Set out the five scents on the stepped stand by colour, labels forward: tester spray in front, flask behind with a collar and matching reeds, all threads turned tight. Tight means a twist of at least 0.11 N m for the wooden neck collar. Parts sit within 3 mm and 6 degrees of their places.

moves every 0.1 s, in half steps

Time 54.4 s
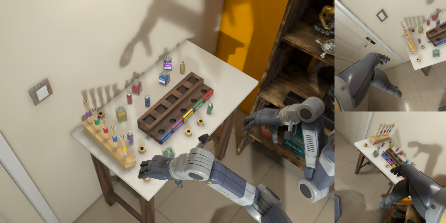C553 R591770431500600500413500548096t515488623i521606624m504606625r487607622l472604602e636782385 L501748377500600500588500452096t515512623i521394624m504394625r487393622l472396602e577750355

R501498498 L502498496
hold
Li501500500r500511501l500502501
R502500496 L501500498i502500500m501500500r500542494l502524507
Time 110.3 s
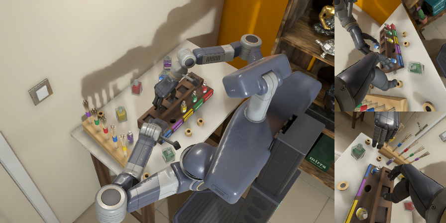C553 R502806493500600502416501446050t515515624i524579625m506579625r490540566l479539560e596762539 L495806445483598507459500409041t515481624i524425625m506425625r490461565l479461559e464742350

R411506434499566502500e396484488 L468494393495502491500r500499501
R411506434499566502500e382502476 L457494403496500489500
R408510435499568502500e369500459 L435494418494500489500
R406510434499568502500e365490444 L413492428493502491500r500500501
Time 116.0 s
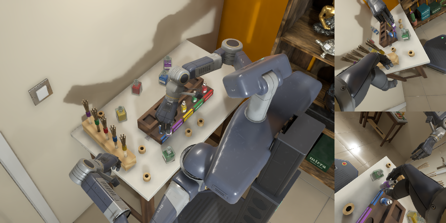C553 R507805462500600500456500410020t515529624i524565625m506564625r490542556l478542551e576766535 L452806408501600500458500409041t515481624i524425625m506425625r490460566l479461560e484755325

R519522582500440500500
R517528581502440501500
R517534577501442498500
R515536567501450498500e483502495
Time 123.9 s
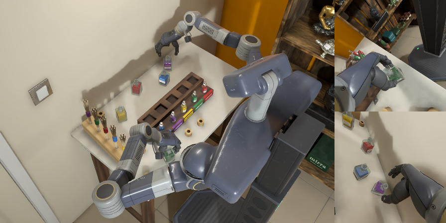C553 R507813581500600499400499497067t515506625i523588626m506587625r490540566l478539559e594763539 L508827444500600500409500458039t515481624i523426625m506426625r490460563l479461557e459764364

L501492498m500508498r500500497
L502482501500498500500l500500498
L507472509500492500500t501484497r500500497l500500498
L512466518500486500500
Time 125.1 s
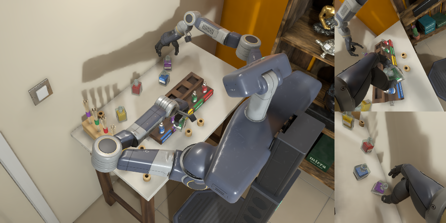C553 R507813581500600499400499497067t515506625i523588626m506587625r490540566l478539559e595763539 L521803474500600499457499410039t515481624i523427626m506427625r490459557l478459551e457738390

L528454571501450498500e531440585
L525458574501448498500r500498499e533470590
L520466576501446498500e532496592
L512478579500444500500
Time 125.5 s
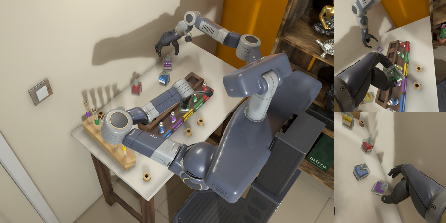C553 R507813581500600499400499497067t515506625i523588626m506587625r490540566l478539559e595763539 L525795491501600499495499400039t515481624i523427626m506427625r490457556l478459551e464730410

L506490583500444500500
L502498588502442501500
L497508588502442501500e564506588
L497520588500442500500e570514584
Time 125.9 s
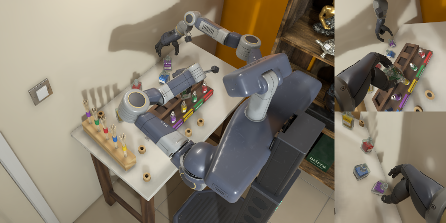C553 R507813581499600499400499497067t515506625i523588626m506587625r490540566l478539559e595763539 L526795511501600500539499408039t515481624i523427626m506427625r490457556l478459551e477729431

L496534585500442500500e574530582
L496546581502446501500e578540577
L496548566502454501500
L497544549500464500500
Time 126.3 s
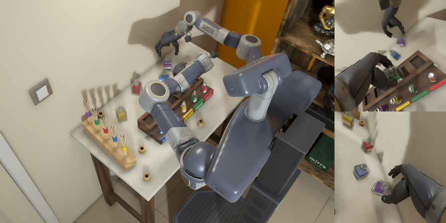C553 R507813581499600499400499497067t515506625i523588626m506587625r490540566l478539559e595763539 L525805529501600500570499429039t515481624i523427626m506427625r490457556l478459551e493737447

L496532531500478500500
L498518514502488501500
L498506504
hold
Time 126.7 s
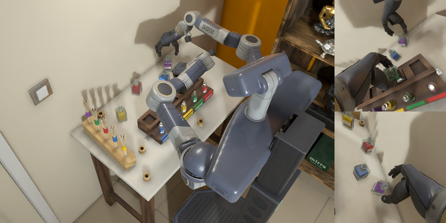C553 R507813581499600499400499497067t515506625i523588626m506587625r490540566l478539559e595763539 L525809532501600500576500435039t515481624i523427626m506427625r490457556l478459551e499742451

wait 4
L500496496
hold
hold
hold
L502498496499498502500
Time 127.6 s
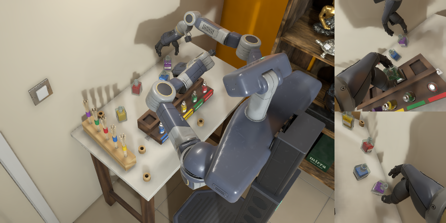C553 R507813581499600499400499497067t515506625i523588626m506587625r490540566l478539559e595763539 L525809532500600500576500435039t515481624i523427626m506427625r490457556l478459551e499742451

L503500497
L503506497
L500514496
L500520496
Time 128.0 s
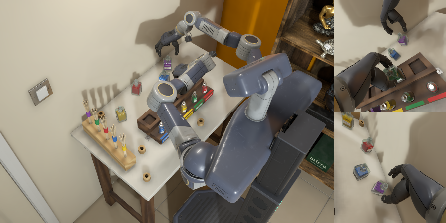C553 R507813581499600499400499497067t515506625i523588626m506587625r490540566l478539559e595763539 L525812532500600500576500435039t515481624i523427626m506427625r490457556l478459551e500743452

L499522497502500501500
L500518496
L500510496
hold
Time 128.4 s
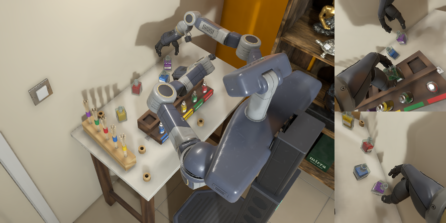C553 R507813581499600499400499497067t515506625i523588626m506587625r490540566l478539559e595763539 L525815532499600500576501435039t515481624i523427626m506427625r490457556l478459551e500745452

hold
hold
hold
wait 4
R500504496503500499500t500504500i500496500m500495501 L501500498t501491499i500505499m499504499
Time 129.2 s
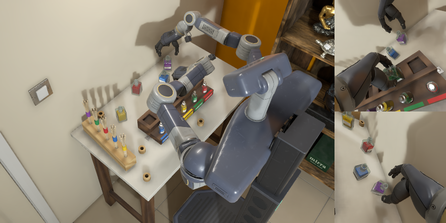C553 R507813581500600500400500497067t515506625i523588626m506587625r490540566l478539559e595763539 L525815532499600500576501435039t515481624i523427626m506427625r490457556l478459551e500745452

R500512496 Lt500499500i500501500m500501500
R502526496t500504500i500496500m500495500 L500498496t500501500i500499500m500499500
R502540496t500504500i500496500m500495500 Lt500502500i500497500m500497500
R499544497t500504500i500496500m500495500 Lt500503500i500496500m500496500
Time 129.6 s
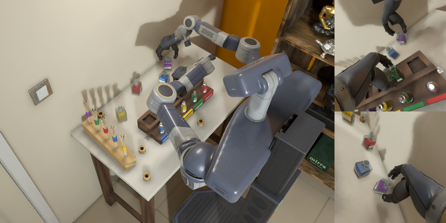C553 R507820581500600500400500497055t515511625i523582626m506580625r490540566l478539559e594766538 L525815532499600500576501435044t515483625i524424626m506424625r490457556l478459551e500745452

R499542497t500504500i500495500m500495500 Lt500506500i500493500m500494500r500501502l500501501
R502530496t500504500i500495500m500495500 Lt500505500r500502504l500501503
R502518496t500504500i500495500m500495500 Lt500503500i500497500r500501503l501503504
R501506498t500504500i500495500m500495500 Lr500501506l501501505
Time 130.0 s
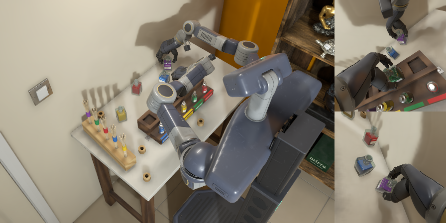C553 R507827581500600500400500497045t515516625i523576626m506575626r490540566l478539559e593770537 L525815532499600500576501435054t515488625i524419626m506419625r490459559l479461554e500745452

Rt500504500i500495500m500500499 Lr500501505l500500504
Rt500504500i500494500m500501500 L501498498r500500504l500500503
Rt500501500i500499500m500499500 Lt500499500r500500502
Rt501506499i500497499m500495499r500500499 Lr500500502l500500502
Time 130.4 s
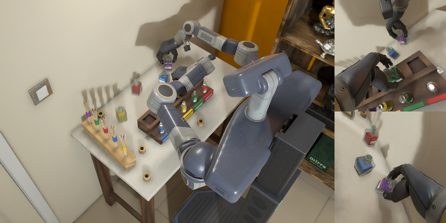C553 R507827581500600500400500497042t515517625i524573626m506574625r490540566l478539559e593770537 L525815532499600500576501435054t515488625i524419626m506419625r490459564l479461558e500745452

Rt501512498i500494498m500493498r500500497l501500498
R502496496t502517497i499492498m500492498 L500496496t500501500i500499500m500499500
R502486496t501516497r500500497l501501497 L500486496t500501500r500500501e501488498
R500470496t501516497i499491499m499492498r500500497 L502474496
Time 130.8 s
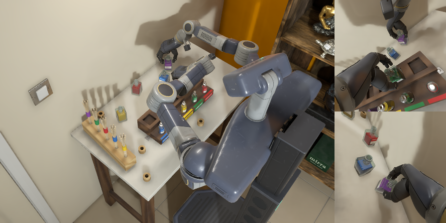C553 R507825581500600500400500497039t515518624i523573625m507573625r490540563l479539557e594770537 L525813532499600501576501435055t515488625i524418626m506418625r490460566l478461559e500744452

R498444488500498500500l501500498e502472505 L501452494500502500500
R498420480500490500500r500500497l500500498e501460507 L497436488500506500500
R496408453500474500500e501456507 L488440467500518500500
R494408423500458500500m500492498r500501497l500500498 L481454444500534500500
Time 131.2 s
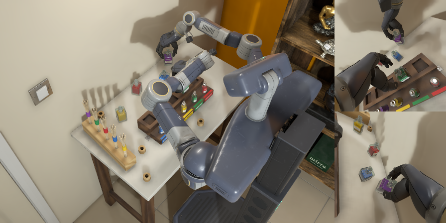C553 R506808574500600500402500482039t515518624i524572626m506572625r490540560l479540554e595762539 L523801528499600501569501428056t515488625i524418626m506418625r490460566l478461559e495737448

R489420398500442500500 L468472417500550500500e403466422
R488438382500432500500r500501498l500501498 L462490395498562499500e390474396
R486464374500432500500 L460500385498568499500e393486378
R486488374499438497500r499501498l500501498 L460500385499570497500e406498364
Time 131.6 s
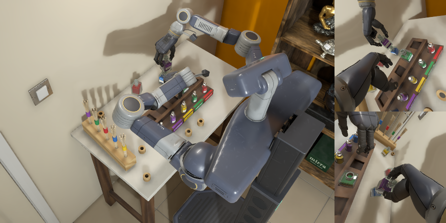C553 R504798549500600501421501438039t515518624i524572626m506572625r490541557l478541552e593758539 L515799505499600500528500404056t515488625i524418626m506418625r490460566l478461559e473730426

R488504380498454499500 L461502388499570497500e422508358
R489512382498472499500 L459502391498568499500
R491516383498486499500r500502499l500501499 L461502392498564499500
R489520382e496516498 L461502392498560499500
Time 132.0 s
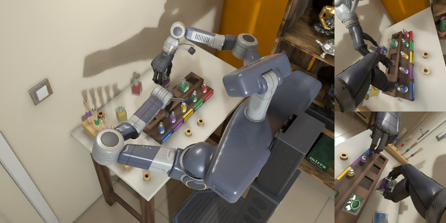C553 R501801523500600501435501424039t515518624i524572626m506572625r490543556l478541551e591761538 L506800481499600499478499402056t515488625i524418626m506418625r490460566l478461559e459734394

R489524389e494510498 L460500389500548500500e486550364
R490524396e488512497 L459500387501534498500e502548364
R493526421e486514496 L459500387499520497500e518542366
R497528451 L459502387e535536367
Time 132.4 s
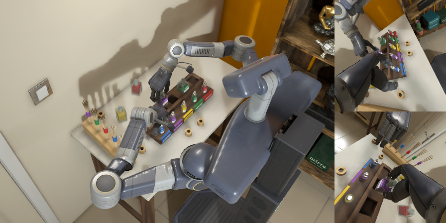C553 R499807503501600501435501424039t515518624i524572626m506572625r490543556l478542550e589764538 L497800456500600500457500410056t515488625i524418626m506418625r490460566l478461559e459743363

R499518476 L459502387e552532368
R501504492 L459502387e568534372
L459502387e580536384
L459502387e587534398
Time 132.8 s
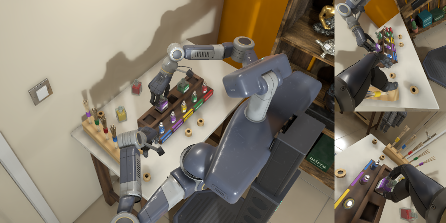C553 R499809501500600500435500424039t515518624i524572626m506572625r490543556l478542550e588765538 L489800434500600500457500409056t515488625i524418626m506418625r490460566l478461559e474751334

L461506394e588530416
L463508404e583528438
R502498501 L472514427e561526459
L484522452e538516477
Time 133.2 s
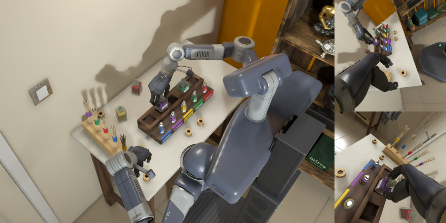C553 R499809501500600500435500424039t515518624i524572626m506572625r490543556l478542550e588765538 L481803412500600500457500410056t515488625i524418626m506418625r490460566l478461559e493757319

L492518477
L499504493
L501500498
L501498498499500502500
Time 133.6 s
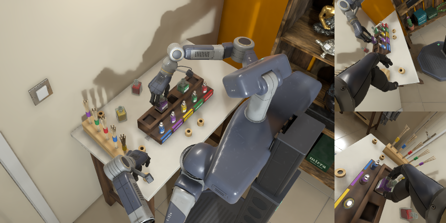C553 R499809501500600500435500424039t515518624i524572626m506572625r490543556l478542550e588765538 L480804410500600500457500410056t515488625i524418626m506418625r490460566l478461559e496759318

hold
hold
L504500502
R504498502
hold
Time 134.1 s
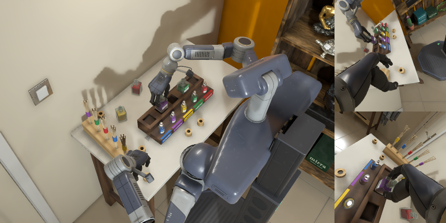C553 R499809501500600500435500424039t515518624i524572626m506572625r490543556l478542550e588765538 L480805410500600499457499410056t515488625i524418626m506418625r490460566l478461559e495759318

hold
hold
R500498500
R499500502499498502500
R500504500
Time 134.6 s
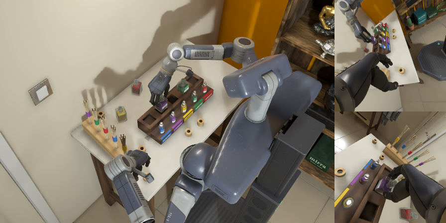C553 R498809502500600500435500424039t515518624i524572626m506572625r490543556l478542550e588766538 L480805410500600499457499410056t515488625i524418626m506418625r490460566l478461559e495759318

R502508501
R503512499
R503516499
R503518499
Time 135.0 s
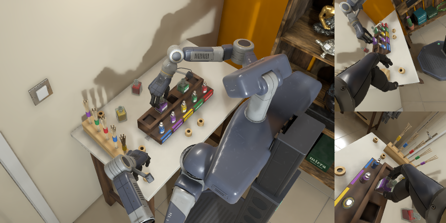C553 R498812502500600500435500424039t515518624i524572626m506572625r490543556l478542550e588768537 L480804410500600499457499410056t515488625i524418626m506418625r490460566l478461559e495759318

R502518501
R502512501
R503506499
R503502499
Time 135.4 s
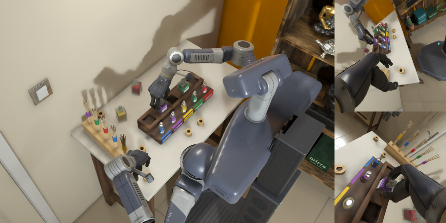C553 R498815502500600500435499424039t515518624i524572626m506572625r490543556l478542550e589769537 L480804410500600499457499410056t515488625i524418626m506418625r490460566l478461559e495759318

hold
L502500501
hold
Rt501512498i499493498m500494498
R503504499t500504500i500498500m500498500
Rt500499500i500501500m500501500
R502502501t500498500i500503500m500503500
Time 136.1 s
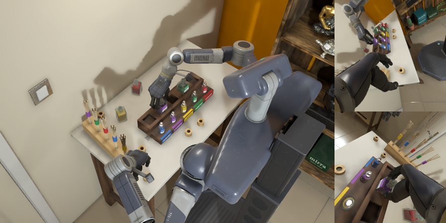C553 R498815502500600500435500424042t515516625i524573626m506573625r490543556l478542550e589770537 L480805410500600499457499410056t515488625i524418626m506418625r490460566l478461559e495759318

R502498501t500497500i500504500m500504500
R503486499t500496500i500504500m500504500
R503472499t500490500i500512500m500512500r500498504l500498504
R500454500i500512500m500511500l500499503e496472505
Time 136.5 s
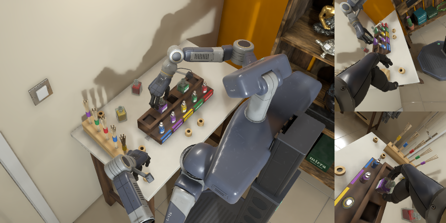C553 R498812502500600500435500424058t515510625i524582626m506582625r490542558l478541552e589768537 L480805411500600499457499410056t515488625i524418626m506418625r490460566l478461559e495759318

R494440498500502500500r500498507l501498506e487460505
R474446495500508500500t500498500i500503500m500503500r500499504l501499503
R448462495500516500500
R421488497500524500500r500500502l500500502
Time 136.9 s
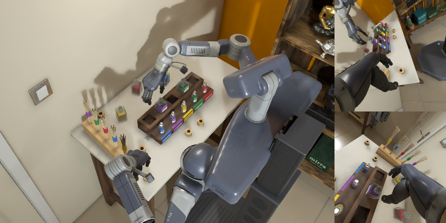C553 R490801501500600500429500430067t515506625i524588626m506587625r490541562l478539556e583761537 L480805411500600499457499410056t515488625i524418626m506418625r490460566l478461559e495759318

R400510494500530500500r500500502e426488479
R390520492502534501500r500500502e419490472
R390524492502534501500r500500502l501500502e417492465
R397526493501532503500e421498460
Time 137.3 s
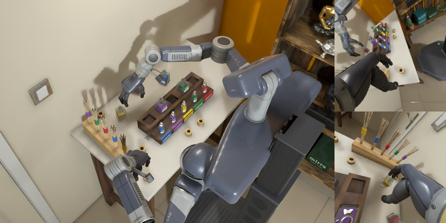C553 R465806500501600500414500449067t515506625i524588626m506587625r490541565l479539559e564759531 L480805411500600499457499410056t515488625i524418626m506418625r490460566l478461559e495759318

R408526496501528503500e429504457
R436530497502522501500r500499501e444506463
R461530499502514501500
R485518500501506503500
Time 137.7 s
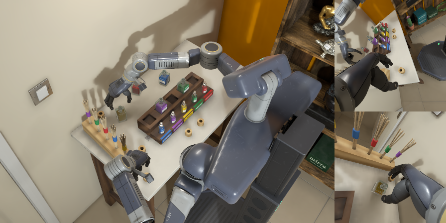C553 R452812499501600500408501462067t515506625i524588626m506587625r490540566l479539560e552760523 L480805410500600499457499410056t515488625i524418626m506418625r490460566l478461559e495759318

hold
hold
hold
R500506500t500503500i500497500m500496500
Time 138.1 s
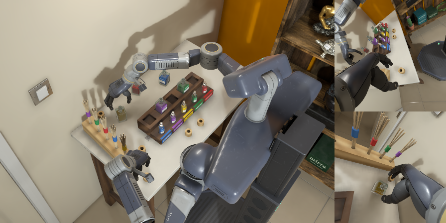C553 R452813499500600500407500462067t515506625i524588626m506587625r490540566l479539560e552760523 L480805410500600499457499410056t515488625i524418626m506418625r490460566l478461559e495759318

R500516500t500504500m500495500
R500530500t500504500i500497500m500495500
R502542501t500504500i500496500m500495500
R503548499t500504500i500496500m500495500
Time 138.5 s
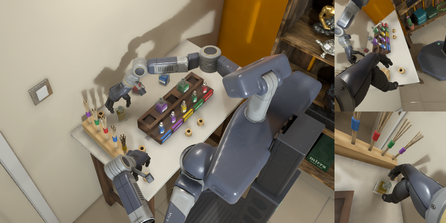C553 R452821499500600500407500462057t515511625i524583626m506581625r490540566l479539560e552764522 L480805410500600499457499410056t515488625i524418626m506418625r490460566l478461559e495759318

R503546499t500504500i500496500m500495500
R504534502t500504500i500496500m500495500e500514496
R504518502t500504500i500495500m500495500
R503506499t500504500i500495500m500495500
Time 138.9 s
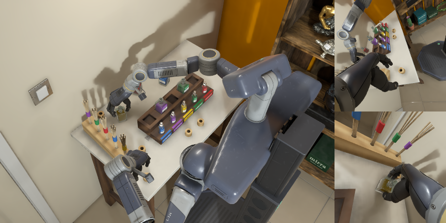C553 R452827499500600500407500462046t515515625i524578626m506575626r490540566l479539560e551768521 L480805410500600499457499410056t515488625i524418626m506418625r490460566l478461559e495759318

R503502499t500504500i500494500m500495500
Rt500504500i500494500m500500499
Rt500499500i500494500m500501500
Rt500501500i500498500m500498500
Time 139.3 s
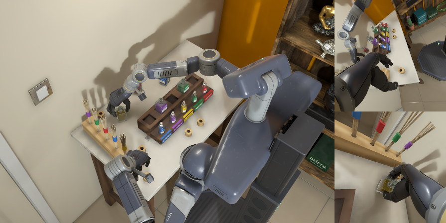C553 R451827499500600500407500462043t515516625i524573626m506574625r490540566l479539560e551768521 L480805410500600499457499410056t515488625i524418626m506418625r490460566l478461559e495759318

Rt501507499i500496499m500495499r500500499l500500499
Rt501515497i499494498m500492498r500500497l500500497
Rt501518497i499492498m500492498
Rr500500497
Rt501517497m500491498r500500497l501501498
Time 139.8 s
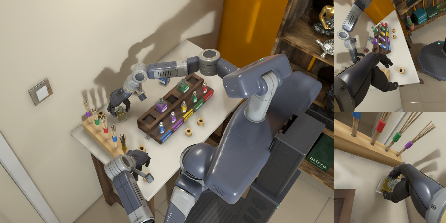C553 R452828499500600500407500462039t515518624i524572625m506572625r490540563l479539557e551768521 L480805410500600499457499410056t515488625i524418626m506418625r490460566l478461559e495759318

Rr500500497l501501498
Rr500500497l501501498
Rr500500497l500500498
R504496502
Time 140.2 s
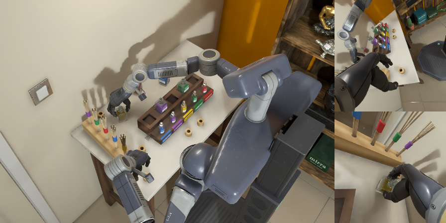C553 R452827499500600500407500462039t515518624i524572625m507572625r490540560l479540554e551768521 L480805410500600499457499410056t515488625i524418626m506418625r490460566l478461559e495759318

R504486502r500501497l500500498
R507472505500502500500
R522460520499512502500
R537454540499522502500r500501499l500501499
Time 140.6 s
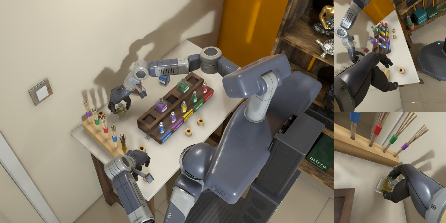C553 R453823501500600500406500466039t515518624i524572625m507572626r490541557l479540552e554765524 L480805410500600499457499410056t515488625i524418626m506418625r490460566l478461559e495759318

R555448560500534500500e559454545
R568444575498542499500e574448547
R575444580498546499500r499501499l500501499e576446541
R577446574500548500500e575448532
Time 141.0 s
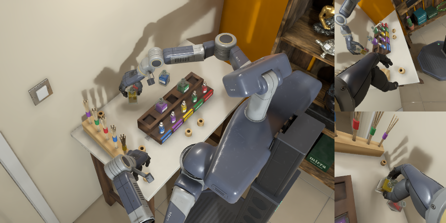C553 R467811516499600500400499495039t515518624i524572625m507572626r490541557l478542551e570754534 L480805411500600499457499410056t515488625i524418626m506418625r490460566l478461559e495759318

R586456554500548500500e577450524
R596466530500550500500e580446517
R608482501499552497500e579448510
R614494477498552499500
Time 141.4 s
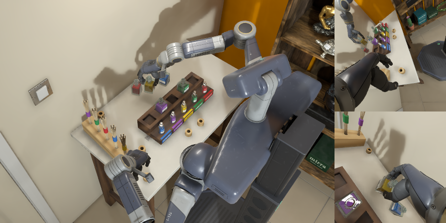C553 R488804524499600500406499533039t515518624i524572625m507572626r490542556l478542551e589743538 L480805411500600499457499410056t515488625i524418626m506418625r490460566l478461559e495759318

R611510469500550500500
R602522470500546500500e541492500
R575524478499534497500e522500501
R545520487499520497500e508506501
